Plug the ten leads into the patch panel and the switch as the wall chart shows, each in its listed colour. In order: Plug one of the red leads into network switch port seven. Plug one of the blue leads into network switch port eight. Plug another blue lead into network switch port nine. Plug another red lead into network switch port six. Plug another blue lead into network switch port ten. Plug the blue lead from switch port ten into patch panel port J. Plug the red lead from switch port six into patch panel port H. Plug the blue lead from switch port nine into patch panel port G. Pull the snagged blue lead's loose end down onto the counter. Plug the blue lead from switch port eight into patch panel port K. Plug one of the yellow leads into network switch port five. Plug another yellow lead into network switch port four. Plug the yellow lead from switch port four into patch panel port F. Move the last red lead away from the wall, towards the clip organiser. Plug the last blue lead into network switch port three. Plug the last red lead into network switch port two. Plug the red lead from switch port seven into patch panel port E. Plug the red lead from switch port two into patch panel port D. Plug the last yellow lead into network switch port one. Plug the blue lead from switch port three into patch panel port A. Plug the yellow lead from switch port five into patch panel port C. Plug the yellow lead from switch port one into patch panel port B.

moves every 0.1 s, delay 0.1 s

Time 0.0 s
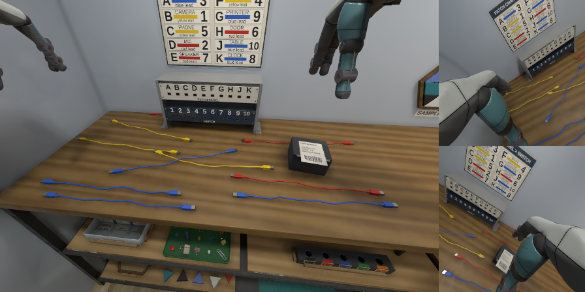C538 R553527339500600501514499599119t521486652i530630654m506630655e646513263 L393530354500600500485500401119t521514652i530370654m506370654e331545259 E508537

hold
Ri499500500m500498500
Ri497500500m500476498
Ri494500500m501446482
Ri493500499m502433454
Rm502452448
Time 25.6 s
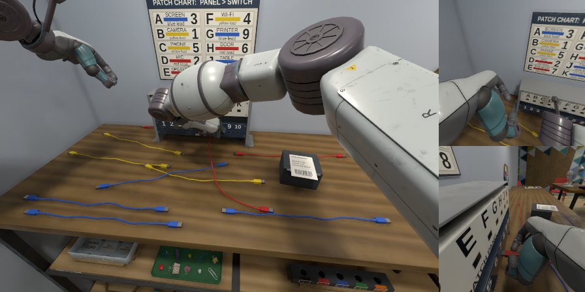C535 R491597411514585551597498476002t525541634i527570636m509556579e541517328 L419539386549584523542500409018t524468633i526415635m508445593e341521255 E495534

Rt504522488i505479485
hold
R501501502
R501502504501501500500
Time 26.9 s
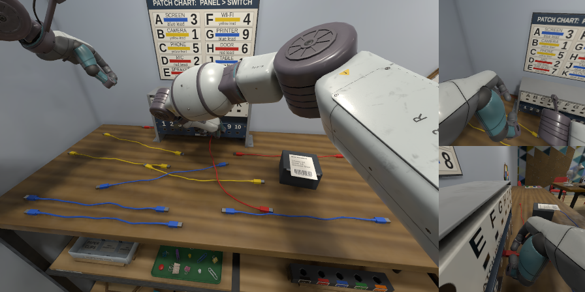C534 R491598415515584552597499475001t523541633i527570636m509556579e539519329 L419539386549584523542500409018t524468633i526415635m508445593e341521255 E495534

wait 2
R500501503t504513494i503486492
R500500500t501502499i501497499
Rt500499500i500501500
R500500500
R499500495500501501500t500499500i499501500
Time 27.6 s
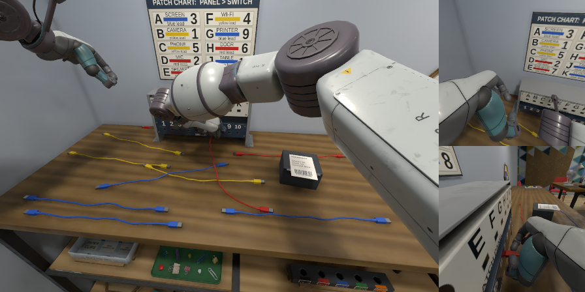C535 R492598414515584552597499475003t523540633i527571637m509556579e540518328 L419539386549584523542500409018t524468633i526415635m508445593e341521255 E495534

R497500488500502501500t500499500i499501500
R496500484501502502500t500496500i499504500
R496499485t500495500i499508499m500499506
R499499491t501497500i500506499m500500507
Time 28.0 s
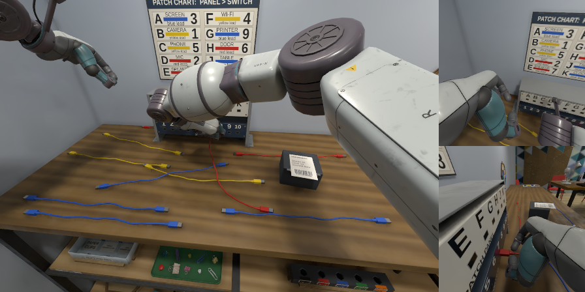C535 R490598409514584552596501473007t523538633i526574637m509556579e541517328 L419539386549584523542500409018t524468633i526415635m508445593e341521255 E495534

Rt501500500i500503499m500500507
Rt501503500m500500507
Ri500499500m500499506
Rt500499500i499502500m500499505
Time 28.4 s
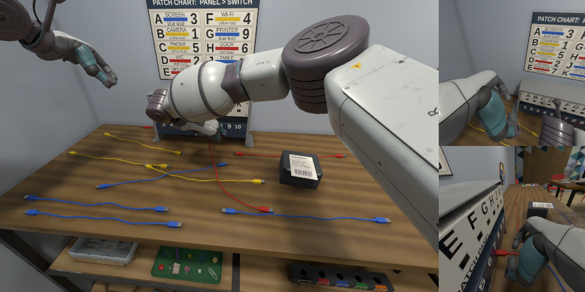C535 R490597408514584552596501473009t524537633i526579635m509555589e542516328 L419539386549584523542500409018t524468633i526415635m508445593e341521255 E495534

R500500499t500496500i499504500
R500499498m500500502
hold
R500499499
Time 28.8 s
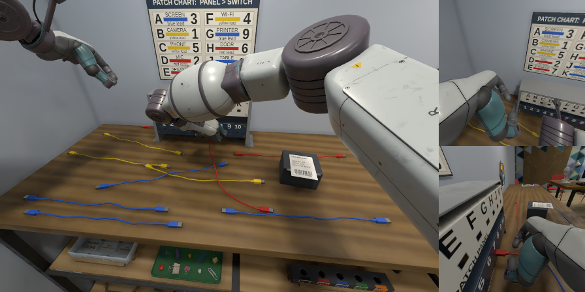C535 R490597408514584552596501473014t524534633i526582636m509554593e542516328 L419539386549584523542500409018t524468633i526415635m508445593e341521255 E495534

R500496495
R499491489
R500482481
R503476475500498500500e515474494
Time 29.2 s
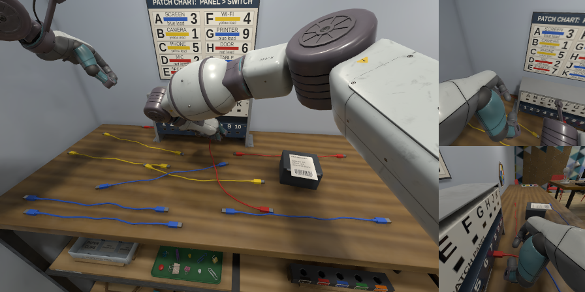C535 R490595404514584552596501473014t524534633i526583636m509555593e543514328 L419539386549584523542500409018t524468633i526415635m508445593e341521255 E495534

R516472473500494500500
R530472474499489500500 L501501498
R543474480499485500500 L505506493500502501500
R548476486499482500500 L510511487500504501500
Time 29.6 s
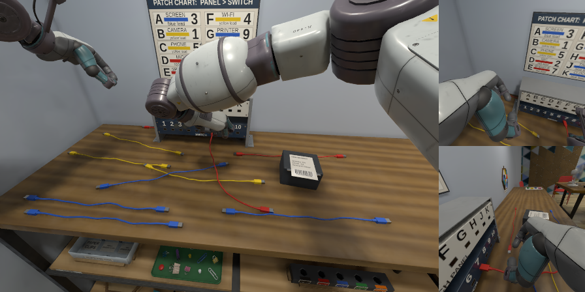C535 R498584394508584554599501484014t524534633i526583636m509555593e556503325 L419540386549584523542500409018t524468633i526415635m508445593e342521255 E495534

R551478493499482500500 L514519478500506500500
R550479499499482500500e574490478 L518525471500508500500
R550479505499482500500e578504477 L521530466499510500500
R550480509500481500500e580518476 L524531464499512500500
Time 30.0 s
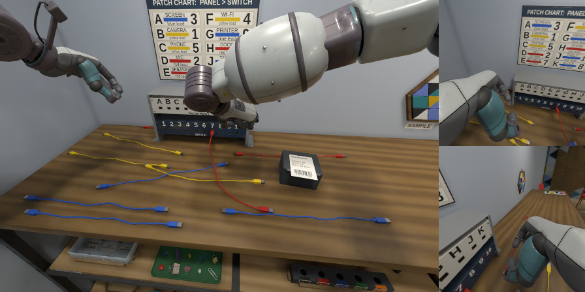C535 R517575392494584554600500510014t524534633i526583636m509555593e584494317 L425548376550584519533501406018t524468633i526415635m508445593e339524251 E495534

R551480513500481500500e576520472 L525533462499512500500
R550481516500482500500e571525470 L525533462500512499500
R548481520500482500500e562521468 L524533462500512499500
R546482523501481501500e556525468 L524533462499512499500
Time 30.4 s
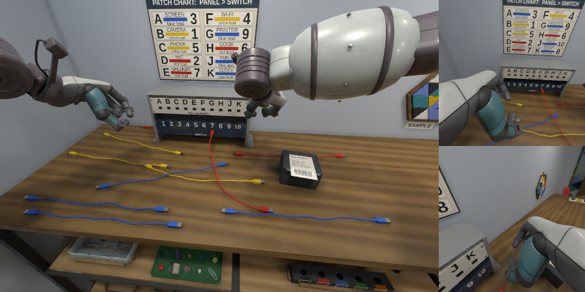C535 R536567397481585550594500535014t524534633i526583636m509555593e614501306 L435561360553584510517501401018t524468633i526415635m508445593e335529243 E495534

R545482528501481501500e548525470 L524533463499512500500
R545484530501482501500e539522473 L525534462499511500500
R540485530501483501500 L525533463499511500500
R534486527501485501500 L525533462499512500500
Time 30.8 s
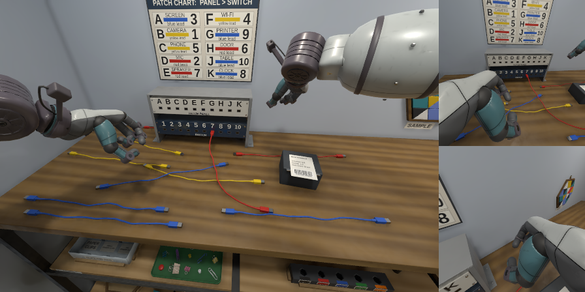C535 R554560408469585543581500558014t524534633i526583636m509555593e634510294 L446575344554584502502501400018t524468633i526415635m508445593e333534238 E495534

R526489521501488501500 L524533462500512500500
R519493515501492501500 L524533463500512499500e498507495
R510496508501496500500e505502495 L524533463499511499500
R503498504501498500500 L524532464499511500500
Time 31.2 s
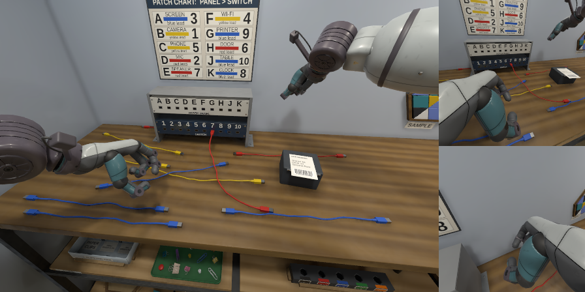C535 R564555415462584538571500570014t524534633i526583636m509555593e641513288 L456587329553584493485501401018t524468633i526415635m508445593e332537235 E495534

L522532467500510500500
L518534472499509500500
L512529483
L505523493
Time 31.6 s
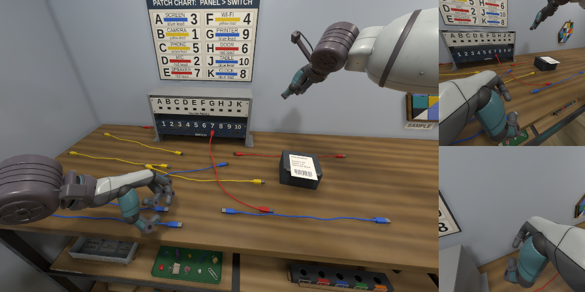C535 R564555416462584539571500571014t524534633i526583636m509555593e641514287 L464601316552584485472500404018t524468633i526415635m508445593e332541236 E495534

L501513498500501499500
hold
R500500499
hold
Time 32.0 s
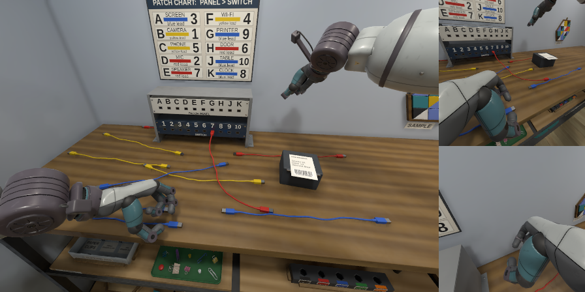C535 R564555416462584539571500571014t524534633i526583636m509555593e641514287 L465606315552584485471500404018t524468633i526415635m508445593e332544237 E495534

hold
hold
L499508505
L498516510
L498521512
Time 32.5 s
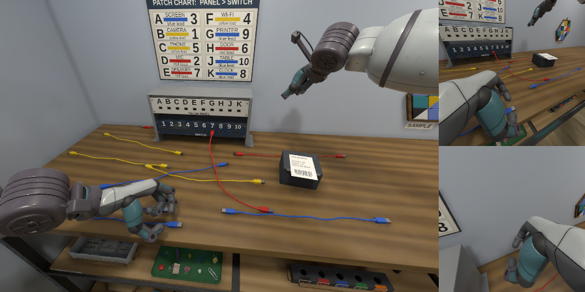C535 R564556416462584539571500571014t524534633i526583636m509555593e641514287 L465606315552584485471500404018t524468633i526415635m508445593e332544237 E495534

L498521511
L498520507
L499517503
L500511501
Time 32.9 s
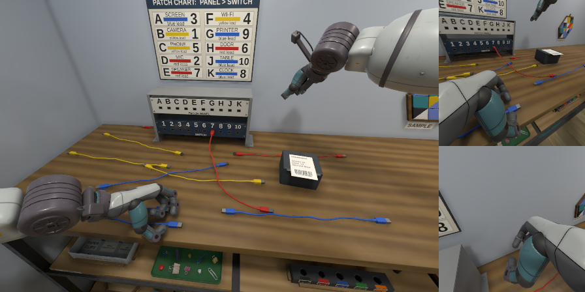C535 R564556416462584539571500571014t524534633i526583636m509555593e641514287 L464615319552584484471500404018t524468633i526415635m508445593e333547240 E495534

hold
hold
hold
hold
L501503500500499500500
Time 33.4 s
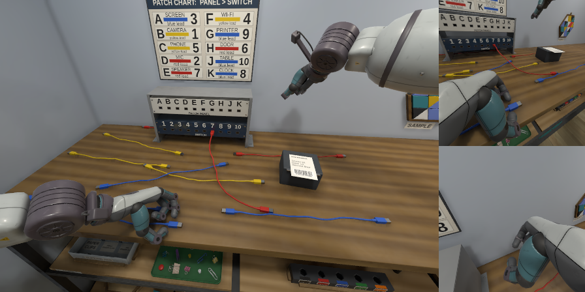C535 R564556416462584539571500571014t524534633i526583636m509555593e641514287 L464618320552584485471500404018t524468633i526415635m508445593e334548241 E495534

L501505501500498500500
hold
hold
hold
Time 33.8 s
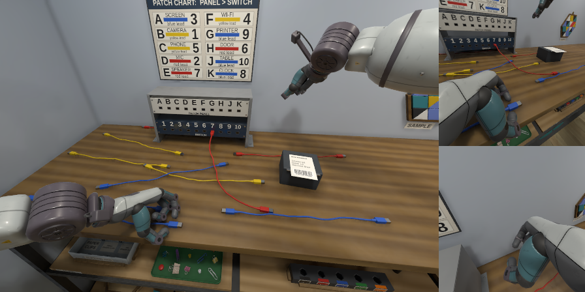C535 R564556416462584539571500571014t524534633i526583636m509555593e641514287 L464619320552584486473500404018t525468633i526415635m508445593e334549241 E495534

Lm500500499
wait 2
Lt499497500i500503500
Lt499495500i500505500
hold
Li501505500
Li501505500
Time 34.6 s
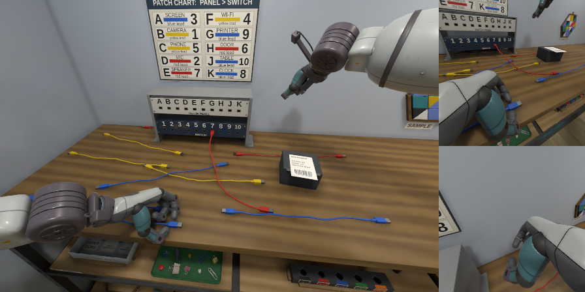C535 R564556416462584539571500571014t524534633i526583636m509555593e641514287 L464619320552584486473500404012t524465633i526419635m508445592e334549242 E495534

Lt500499500i501505500
Lt499498500i500505500
Lt500497500i500505500
Lt499497500i500505500m500500501
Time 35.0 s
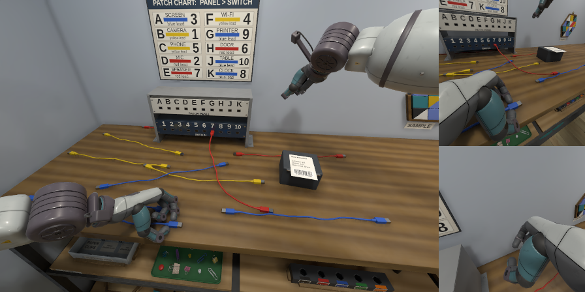C535 R564556416462584539571500571014t524534633i526583636m509555593e641514287 L464619320552584486473500404007t524463633i527425635m508445592e334549242 E495534

Lt500496500i501505500
Lt500499500i500501499
Lt500496498i501504497m500500497
Lt500492496i501507495m500501496
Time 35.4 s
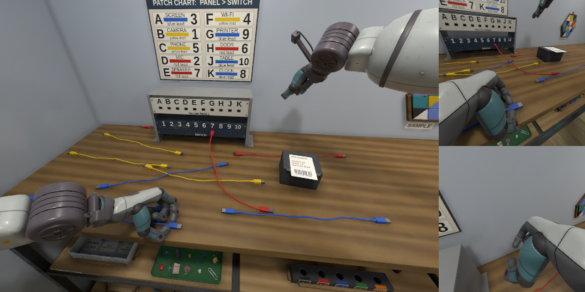C535 R564555416462584539571500571014t524534633i526583636m509555593e641514287 L464619320552584486473500404003t525461633i527429636m508446593e334549242 E495534

Li502508496
Lt501491497i501509496m500500496
Li502509496m500500496
L500496500m501500496
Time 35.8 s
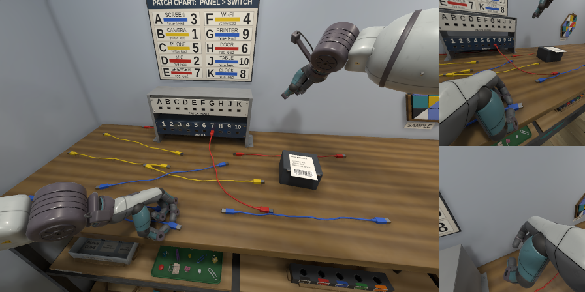C535 R564556416462584539571500571014t524534633i526583636m509555593e641514287 L464619320552584486473501404001t524459632i527429635m508446589e334549241 E495534

L500487500m501500496
L499474502500499500500t502493498i501508496m500500496
L496462505500497500500t502496499i500505498m500500496e498483495
L492454510500494500500t502497499i500504498m500500496
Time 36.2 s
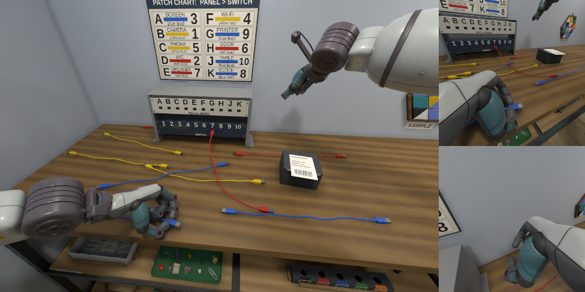C535 R564556416462584539571500571014t524534633i526583636m509555593e641514287 L464614320552584486473500404001t524459632i528430635m509446584e334547241 E495534

L488451517500491500500
L484453523499489500500t501495498i501506497m500499498
L482454528499488500500t501494498m500498498
L481455529500487501500t501493498i501507496e500486501
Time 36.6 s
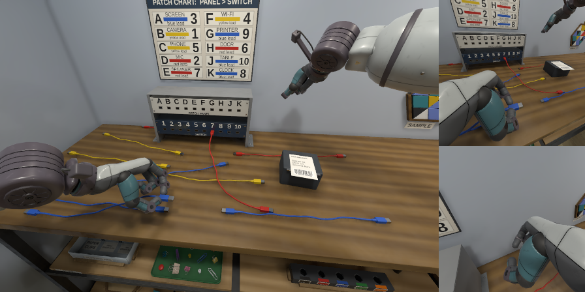C535 R564555416462584539571500571014t524534633i526583636m509555593e641513287 L459594327554584492485500401002t524460632i527430635m509445580e333540238 E495534

L481456530500486501500t502492498i502508496e502483504
L481457529500486500500t502491497i502509495
L481456530501486500500
L481458529500486501500t501490497i501510495
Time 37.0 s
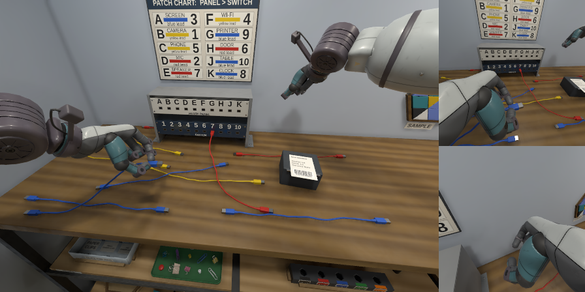C535 R564556416462584539571500571014t524534633i526583636m509555593e641514287 L452577340554584502504500400002t524459633i528430635m509444578e333535239 E495534

L481457531500485501500
L481457531500485500500e507481513
L481457530500486500500
L481456529500486501500
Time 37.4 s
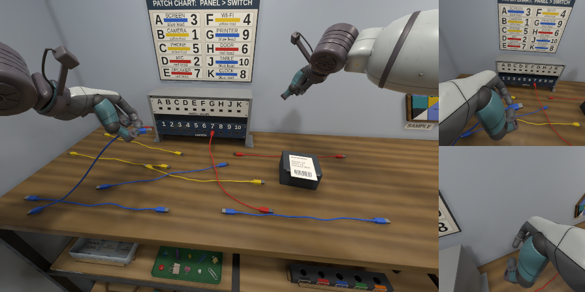C535 R564556416462584539571500571014t524534633i526583636m509555593e641514287 L444559353553584513524500403002t524459633i527429636m509444578e335529243 E495534

L482456530501486501500
L482457530501485501500e512479519
L481458531500485501500e513477519
L482457531500485501500e516476522
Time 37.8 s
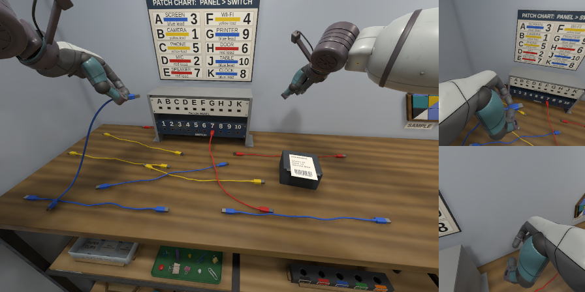C535 R564556416462584539571500571014t524534633i526583636m509555593e641514287 L436541365549584523543500410002t524459633i527429636m509444578e339522250 E495534

L483457531500484501500e517477523
L489461531500483501500e520474525
L497469529500482501500
L511484525500480501500
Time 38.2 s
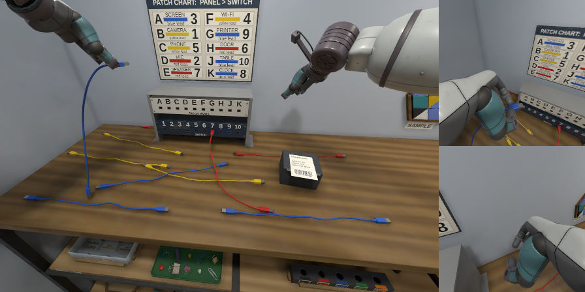C535 R564555416462584539571500571014t524534633i526583636m509555593e641514287 L428524378543584533562499421002t524458633i527429636m509444578e346512259 E495534

L525501519500479501500
L537516512500481501500
L545527505500483501500
L548534500500484501500e537491538
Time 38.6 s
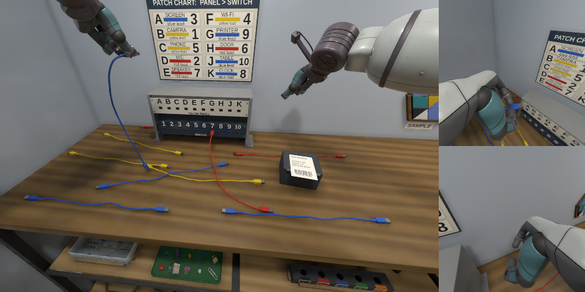C535 R564556416462584539571500571014t524534633i526583636m509555593e641514287 L436522386532585543580499441002t524459633i527429636m509444578e357504272 E495534

L549538499499484501500t503491496i502511494e540491538
L548538498499485501500e543495539
L548537499499486501500
L548536498499486500500
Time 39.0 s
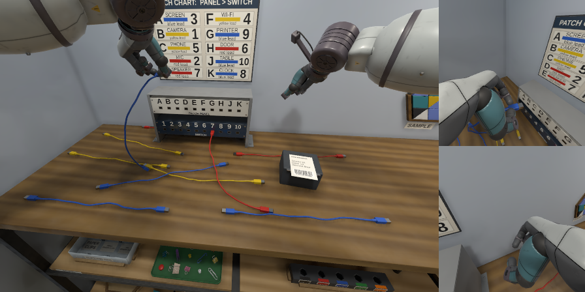C535 R564556416462584539571500571014t524534633i526583636m509555593e641514287 L454535386521585549592500460002t524459633i527429636m509444578e373501287 E495534

L548537498499485500500
L548536498499486500500e557497533
L548537499499486500500e561490528
L547536499499486500500e564483522
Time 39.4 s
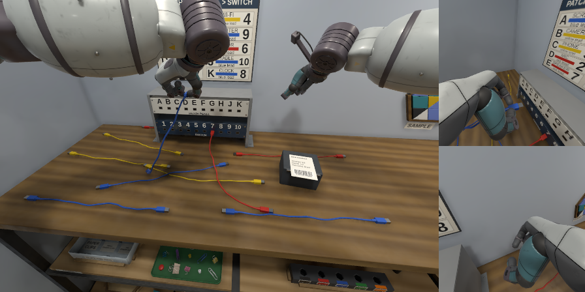C535 R564556416462584539571500571014t524534633i526583636m509555593e641514287 L473550385511585552598500479002t524459633i527429636m509444578e393503302 E495534

L546538499498486500500e566487520
L541541501498488500500e563495518
L536544504499489500500e554513519
L527549508499492500500e542525518
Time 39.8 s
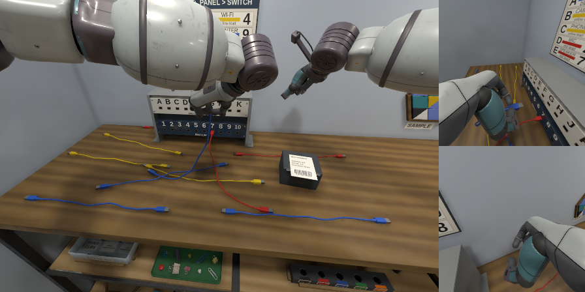C535 R564556416462584539571500571014t524534633i526583636m509555593e641514287 L492567386500585553600500500002t524459633i527429636m509444578e424500313 E495534

L517552513499495500500
L509551516500498500500
L504547518
L502538518
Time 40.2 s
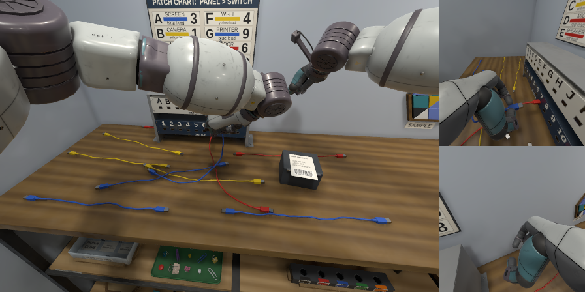C535 R564555415462584539571500571014t524534633i526583636m509555593e641513287 L499585390496585552600501507002t524459633i527429636m509444578e433509317 E495534

R500500500 L502526518
L502514513
L501504507
Lt502492497i502509495
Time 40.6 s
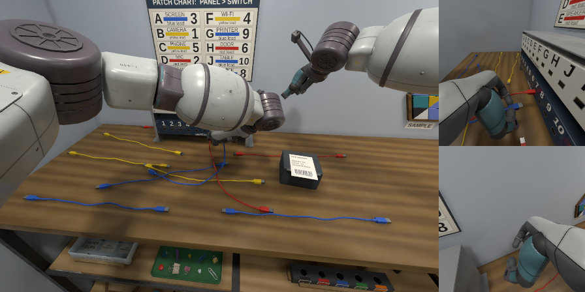C535 R564555416462584539571500571014t524534633i526583636m509555593e641513287 L500597397496585552600501507002t524459633i527429636m509444578e437517319 E495534

Lt502495498i501506496
Lt502496499i501506497
hold
hold
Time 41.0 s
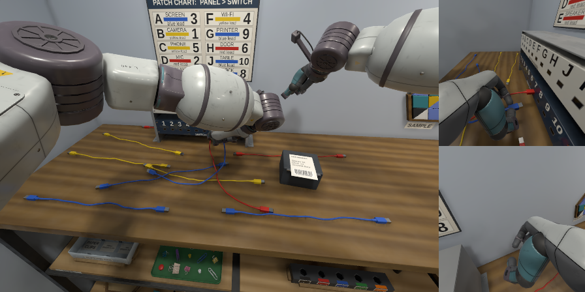C535 R564555416462584539571500571014t524534633i526583636m509555593e641514287 L500597397496585552600501506002t525459633i527430636m509444578e438517320 E495534

L498500505500502500500
L497500511500504501500
L495501515500505501500
L496501515500505501500
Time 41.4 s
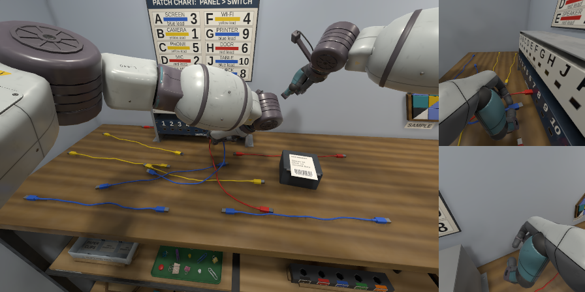C535 R564555416462584539571500571014t524534633i526583636m509555593e641514287 L499597400497585552600501504003t525460634i527430636m509444578e437517320 E495534

L496500515500505501500
L496500514500506501500
L496500513500506501500
L496500512500505501500
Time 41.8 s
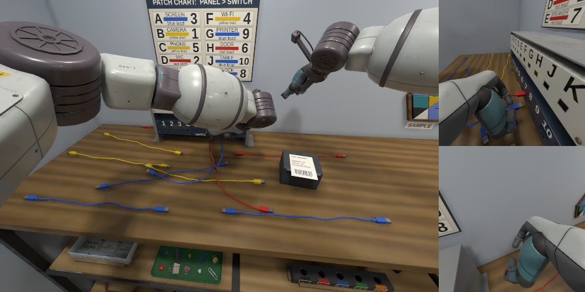C535 R564555416462584539571500571014t524534633i526583636m509555593e641514287 L498597405499586552600503496003t525460634i527430636m509444578e436518320 E495534

L498499508t501495498i501505497
hold
hold
hold
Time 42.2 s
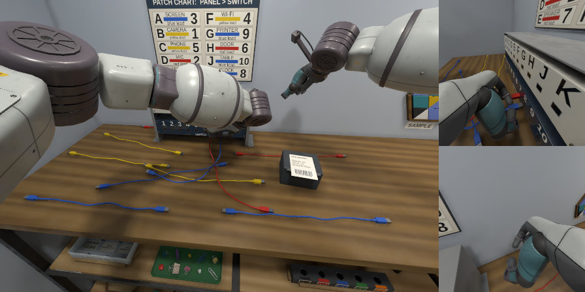C535 R564555416462584539571500571014t524534633i526583636m509555593e641514287 L497597409501586551600504492003t525460633i527430636m509444578e436518319 E495534

hold
hold
L500501501500502501500t501493497i501508496m500501501
L501502503500503502500t501490496i502510495
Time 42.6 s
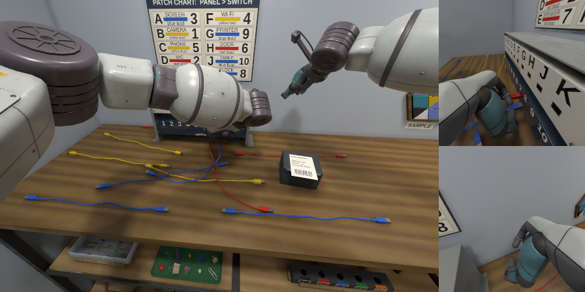C535 R564555416462584539571500571014t524534633i526583636m509555593e641514287 L497597409501586552600504492003t525460633i527430636m509444578e436518319 E495534

L501501505
L501500507500501500500t502489496i502511495
hold
Lt503488495i502513493
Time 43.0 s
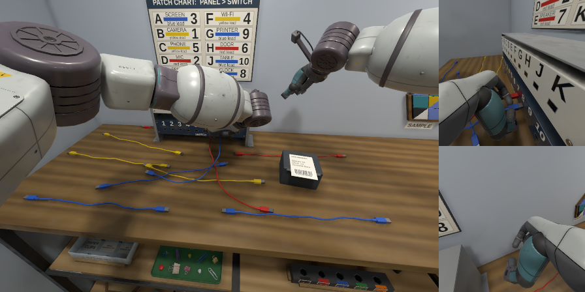C535 R564555416462584539571500571014t524534633i526583636m509555593e641514287 L497597410501586551599505489002t524459633i527430636m509445579e436518320 E495534

Lt503486493i503515491
Lt504483493i504517490
Lt504481491i504519488
Lt504480490i504520487m500499499
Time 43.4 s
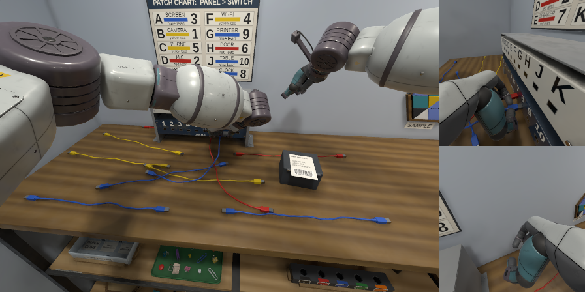C535 R564555416462584539571500571014t524534633i526583636m509555593e641514287 L497597411501586552599505489001t524459633i527430636m509445579e436518320 E495534

Lt505479489i505521486
hold
hold
L500501500
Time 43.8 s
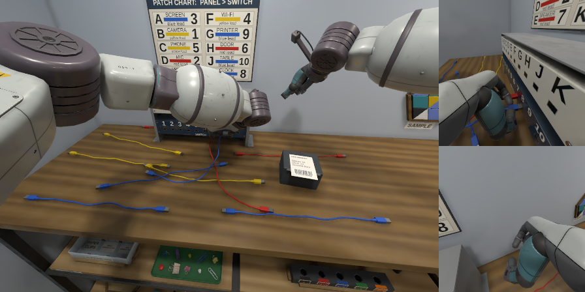C535 R564555416462584539571500571014t524534633i526583636m509555593e641514287 L497597411501586552599505489002t523459633i527430636m509444578e436518320 E495534

L499501497
L498501497
Lt504483492i504518489
Lt503487495i503514492m500500498
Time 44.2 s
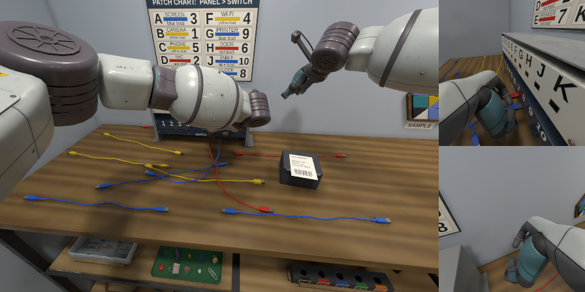C535 R564555416462584539571500571014t524534633i526583636m509555593e641514287 L497598410501586552599505489002t524459633i527430636m509444578e435518319 E495534

Lt503490496i502511494
Lm500500499
Lm500500501
hold
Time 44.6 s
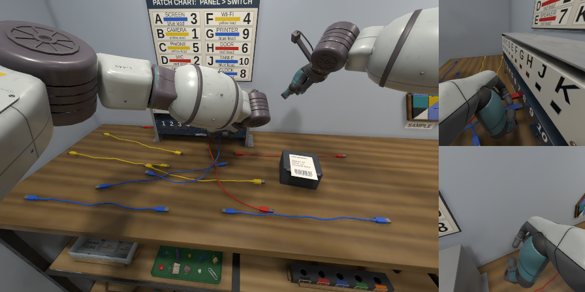C535 R564555416462584539571500571014t524534633i526583636m509555593e641514287 L497597410501586551599505489002t525459633i527430636m509444577e435518319 E495534

hold
L500500500501498501500
L501500500502497501500
L501500503501497501500
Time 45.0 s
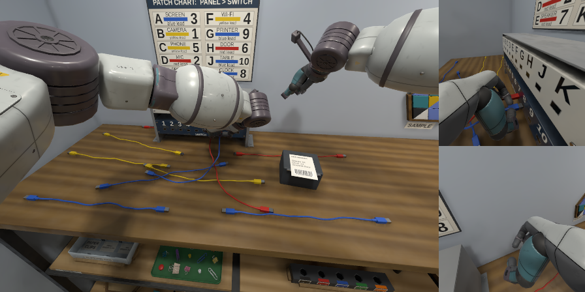C535 R564555416462584539571500571014t524534633i526583636m509555593e641514287 L497597410500585552599506491002t525459633i527430636m509444578e436518320 E495534

L501500506
hold
L500500502
Lt503488495i503513493m500500501
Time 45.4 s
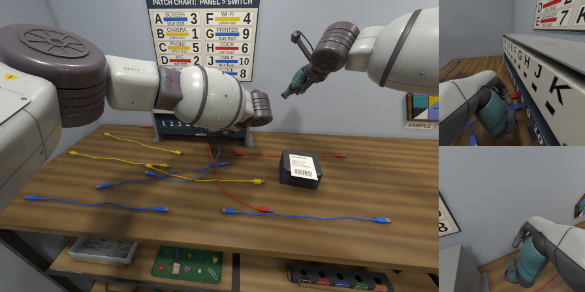C535 R564555416462584539571500571014t524534633i526583636m509555593e641514287 L497597411498585552600506493002t525459633i527430636m509444578e438518320 E495534

Lt503486494i503515491
Lt503483492i503517489
Lt503481491i503519488
Lt503484492i503517489
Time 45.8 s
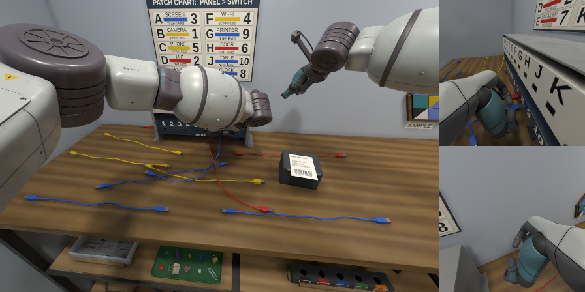C535 R564555416462584539571500571014t524534633i526583636m509555593e641514287 L497597411498585553600506493002t525459633i529430636m509444579e438518320 E495534

Lt503482491i502519487
hold
L501501503501500500500t504480490i504519487
L501501506t503479489i503521485
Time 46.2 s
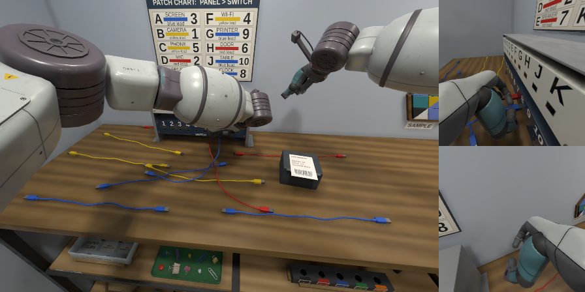C535 R564555416462584539571500571014t524534633i526583636m509555593e641514287 L497597411498585553600506493001t525459633i529430636m509444579e438518320 E495534

L501502509501500501500
L501502510i504521486
L501502510t505479489
L501503511t504479489
